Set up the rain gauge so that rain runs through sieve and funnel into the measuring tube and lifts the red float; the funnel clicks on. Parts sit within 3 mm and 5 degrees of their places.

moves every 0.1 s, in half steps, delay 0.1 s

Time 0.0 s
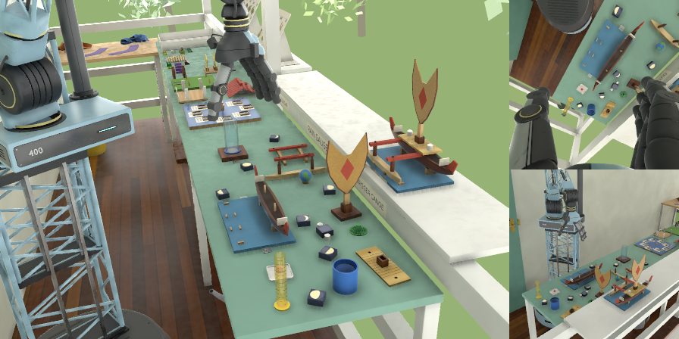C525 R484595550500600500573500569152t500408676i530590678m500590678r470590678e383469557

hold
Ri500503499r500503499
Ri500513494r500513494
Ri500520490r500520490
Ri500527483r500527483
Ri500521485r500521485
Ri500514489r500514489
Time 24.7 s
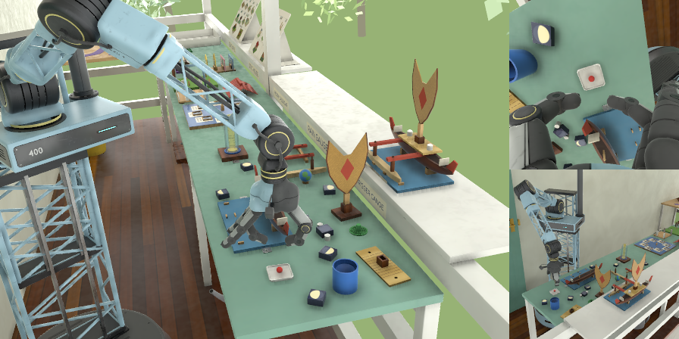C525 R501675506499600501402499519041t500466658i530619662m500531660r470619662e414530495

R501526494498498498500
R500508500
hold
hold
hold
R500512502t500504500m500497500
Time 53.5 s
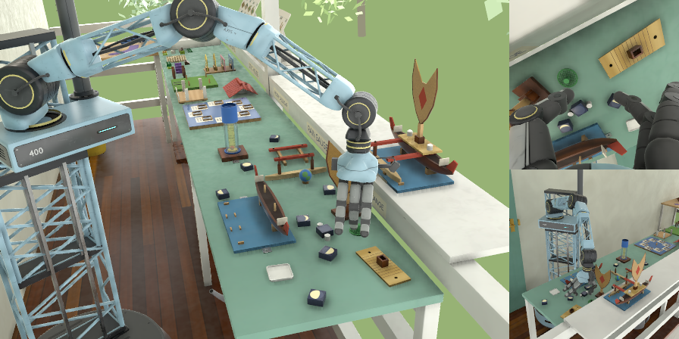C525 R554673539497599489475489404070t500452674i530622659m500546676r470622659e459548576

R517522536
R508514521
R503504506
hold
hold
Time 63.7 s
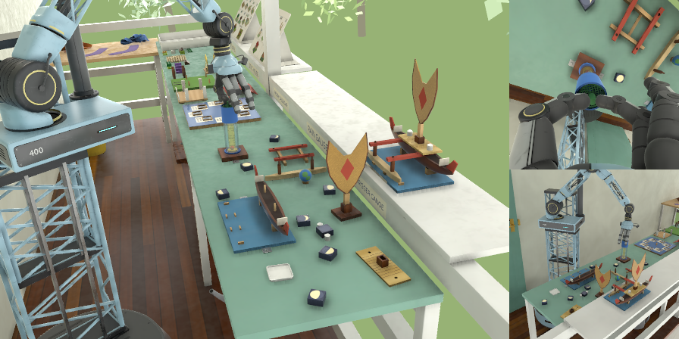C525 R466641691507599491558489419007t500481657i530595676m500512660r470595676e395493645

hold
R500500500
hold
R498500500e513500489
Re520500482
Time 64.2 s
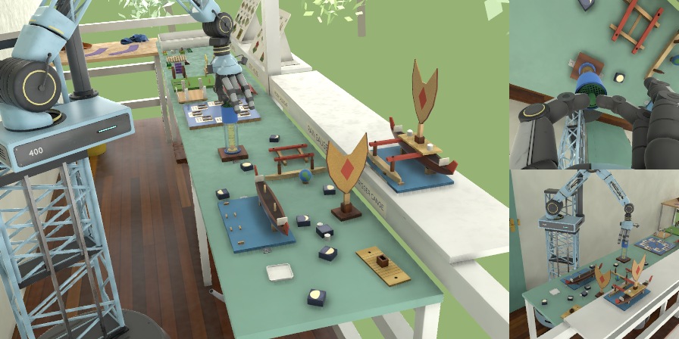C525 R465641691507599491558489419007t500481657i530595676m500512660r470595676e396493645

Re518500482
Rt500503499m500494497
Rt500501500m500498499e509498489
R500498500t500499500m500501500
hold
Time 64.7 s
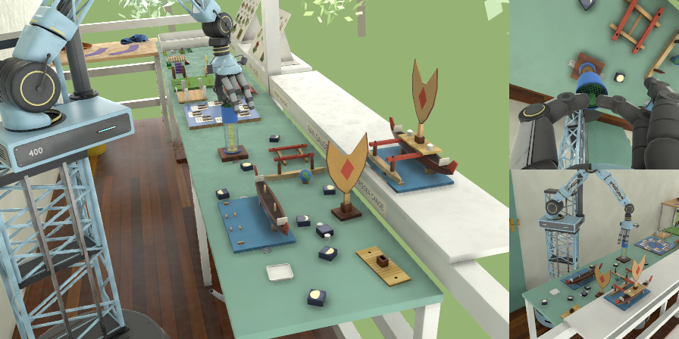C525 R466641691507599491558489419009t500481658i530595676m500513660r470595676e399492641

R498494500t500499500m500501500
R498482500t500499500
R500466500t500496499m500503499
R500448500t500492500i500511494m500509499r500511494
R498438500t500490501i500517491m500511500r500517491
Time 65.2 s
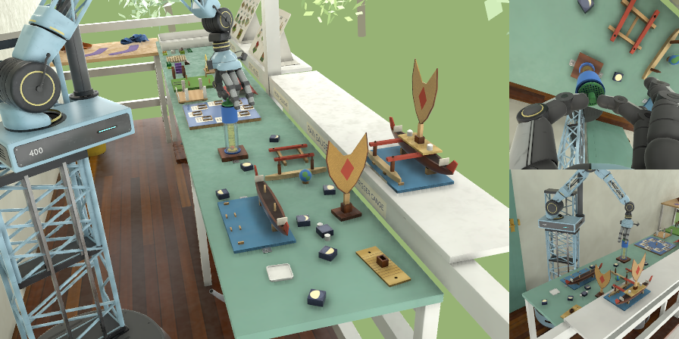C525 R466634691507599491558489419017t500477657i530597675m500517659r470597675e396489639

R498432500t500489501i500517490m500512501r500517490e492472463
R500436498t500489501i500515490m500512501r500515490e498476460
R502446496t500490503i500513490m500510501r500513490e501482464
R500462500t500494502i500510492m500507501r500510492e505488472
R500478502t500498501i500507495r500506495e506494484
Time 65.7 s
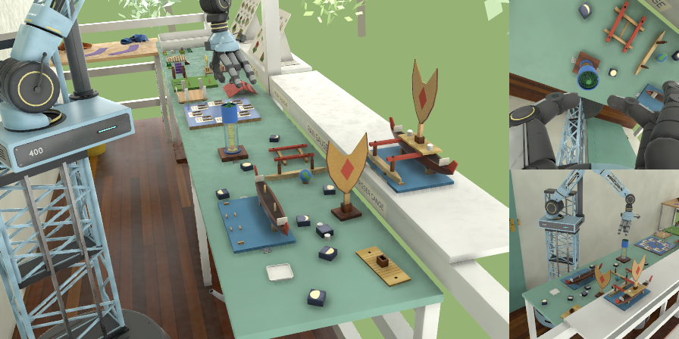C525 R466619691507599491558489420048t500463660i530621660m500534661r470621660e395483630

Rr500503497
Rr500502499
hold
hold
hold
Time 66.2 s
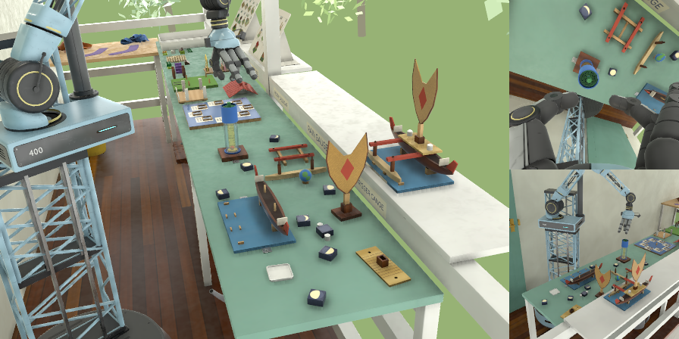C525 R466618691507599491558489419049t500462660i530625657m500535661r470625657e395483629

hold
hold
hold
hold
hold
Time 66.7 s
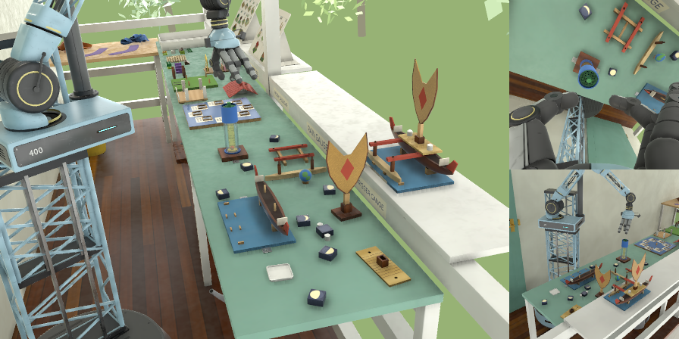C525 R466618691507599491558489419049t500462660i530624657m500535661r470624658e395483629

hold
hold
hold
hold
hold
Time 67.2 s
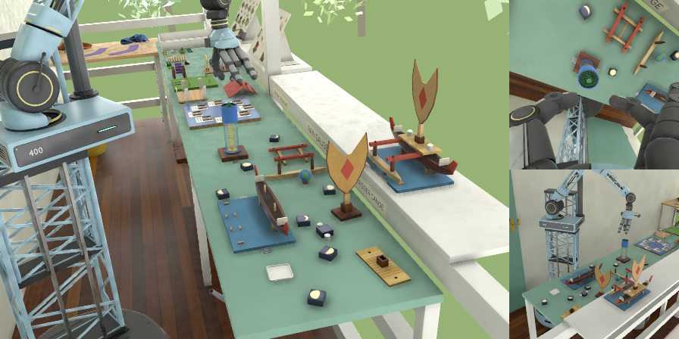C525 R466618691507599491558489419049t500462660i530624657m500535661r470624658e395483629

done
